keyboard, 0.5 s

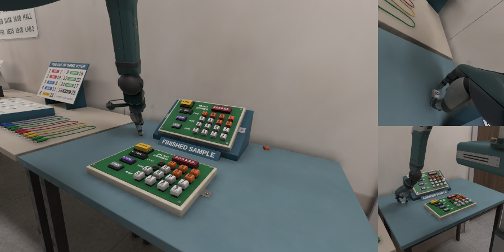R -191 256 743, 19 98 6, -25 -1 97, 18, tips 15 24 124, 16 70 125, 7 43 73. Base. Camera 272, 2 29 96, 100 -5 0

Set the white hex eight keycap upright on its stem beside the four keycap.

> d3 f1 s3 i6 e41 j34
